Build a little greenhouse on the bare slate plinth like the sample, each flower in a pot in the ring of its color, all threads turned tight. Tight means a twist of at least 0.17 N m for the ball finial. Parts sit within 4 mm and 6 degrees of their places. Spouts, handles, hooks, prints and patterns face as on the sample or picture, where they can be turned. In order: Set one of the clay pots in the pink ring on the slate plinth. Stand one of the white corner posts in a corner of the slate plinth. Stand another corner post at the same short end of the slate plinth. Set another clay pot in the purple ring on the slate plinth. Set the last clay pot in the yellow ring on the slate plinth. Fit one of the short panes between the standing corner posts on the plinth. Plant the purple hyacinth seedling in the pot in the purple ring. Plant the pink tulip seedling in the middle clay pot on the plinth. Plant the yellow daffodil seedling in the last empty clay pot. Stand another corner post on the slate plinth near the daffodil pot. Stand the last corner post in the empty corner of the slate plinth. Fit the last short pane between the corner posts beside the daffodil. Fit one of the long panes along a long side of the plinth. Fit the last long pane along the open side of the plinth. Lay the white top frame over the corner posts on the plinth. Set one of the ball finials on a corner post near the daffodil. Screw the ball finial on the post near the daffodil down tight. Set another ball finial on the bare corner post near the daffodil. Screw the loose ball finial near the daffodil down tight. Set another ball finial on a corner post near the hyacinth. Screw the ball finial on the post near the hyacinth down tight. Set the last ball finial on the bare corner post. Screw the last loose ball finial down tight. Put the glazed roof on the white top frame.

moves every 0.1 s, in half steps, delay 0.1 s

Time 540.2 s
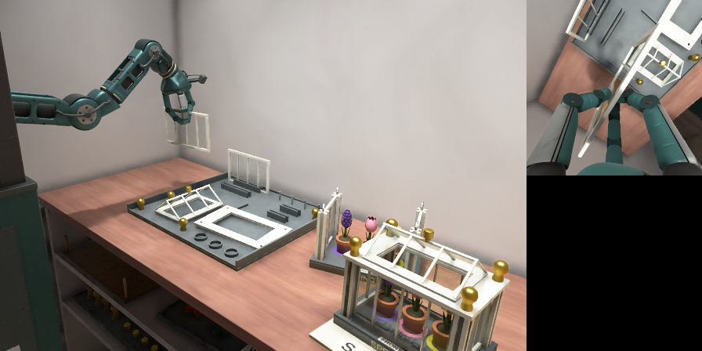C520 R438581595519598503442514420002t500486653i506503650m493504652e377565542

Ri490492493 B472500500
R502498496500500500500i490492493 B465500501
R501498497i490492493 B459500501
Ri490492493 B453500501
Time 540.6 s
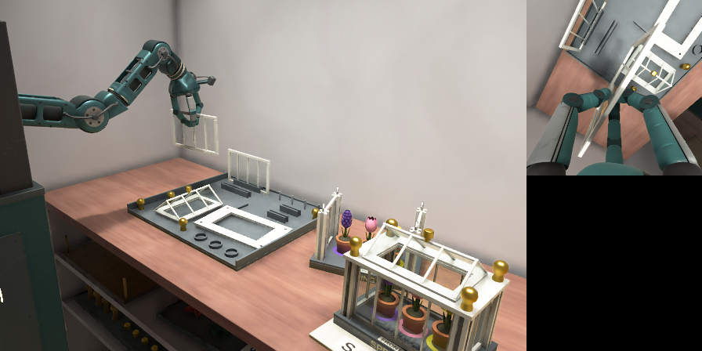C520 R447581587519598503442514420002t500486653i506503650m493504652e385565535

Ri490492493 B448500500
Ri490492493 B443500500
Ri490492493 B438500500
Ri490492493 B434500500
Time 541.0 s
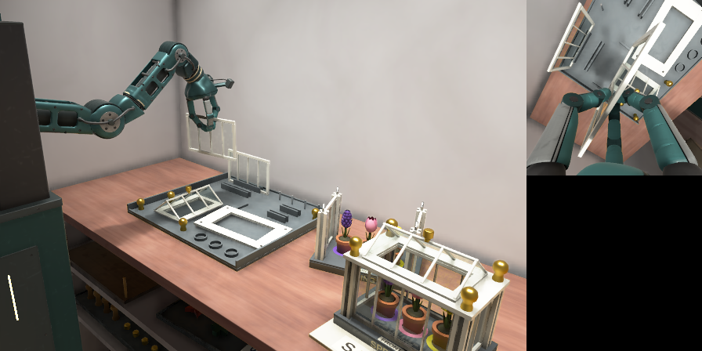C520 R462581572519598503442514420002t500486653i506503650m493504652e401565520

Ri490491493 B431500500
Ri490491493 B429500500
Ri490491493 B427500500
Ri490491493 B425500500
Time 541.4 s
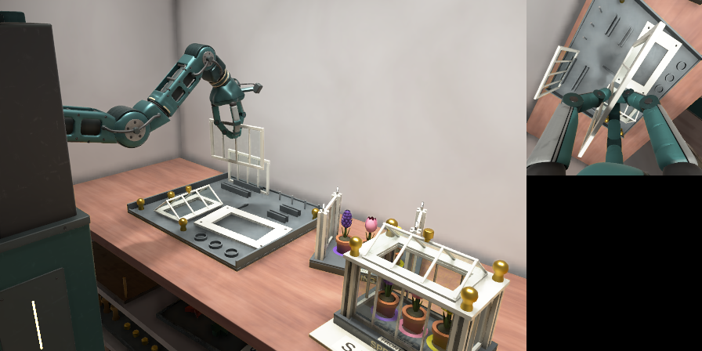C520 R483581553519598503442514420002t500486653i506503651m493504652e422565501

Ri490491493 B425500500
Ri490491493 B424500500
Ri490491493 B426500500
Ri490491492 B427500500
